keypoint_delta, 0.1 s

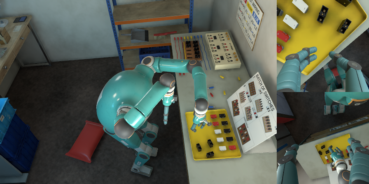R 42 1035 782, 0 100 0, 30 0 95, 126, tips 0 -75 146, 12 74 147, -12 74 147. L 221 1282 818, -2 100 0, -78 -1 -63, 31, tips 0 25 146, 12 -23 147, -12 -24 147. Base. Camera 2188, -9 74 67, 99 12 0

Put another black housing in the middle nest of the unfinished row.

R500500500500500500500500500 L496500444498500510504500484t500499500i500500500m500500500
